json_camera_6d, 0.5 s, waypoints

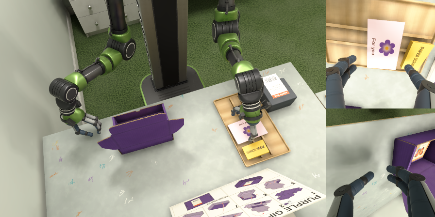R -295 99 1000, 55 59 59, 83 -46 -31, 28, tips 0 -24 145, 12 21 146, -12 22 147. L 327 69 958, 8 45 89, 33 83 -45, 108, tips 0 63 145, 12 -62 147, -12 -62 146. Base. Camera 974, -8 -47 -88
{"right": {"position": [-0.295, 0.099, 1.000], "rotation": [-0.092, -0.661, 0.745, 0.831, -0.463, -0.308], "gripper": 0.028, "thumb": [0.000, -0.024, 0.145], "index": [0.012, 0.021, 0.146], "middle": [-0.012, 0.022, 0.147]}, "left": {"position": [0.327, 0.069, 0.958], "rotation": [0.939, -0.331, 0.089, 0.334, 0.827, -0.452], "gripper": 0.108, "thumb": [0.000, 0.063, 0.145], "index": [0.012, -0.062, 0.147], "middle": [-0.012, -0.062, 0.146]}, "base": [0.000, 0.000, 0.000]}

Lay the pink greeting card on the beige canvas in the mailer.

{"right": {"position": [-0.295, 0.098, 1.000], "rotation": [-0.092, -0.661, 0.745, 0.832, -0.462, -0.307], "gripper": 0.028, "thumb": [0.000, -0.023, 0.145], "index": [0.012, 0.022, 0.146], "middle": [-0.012, 0.022, 0.147]}, "left": {"position": [0.331, 0.087, 0.992], "rotation": [0.940, -0.330, 0.090, 0.333, 0.826, -0.455], "gripper": 0.108, "thumb": [0.000, 0.063, 0.145], "index": [0.012, -0.062, 0.147], "middle": [-0.012, -0.061, 0.146]}, "base": [0.000, 0.000, 0.000]}
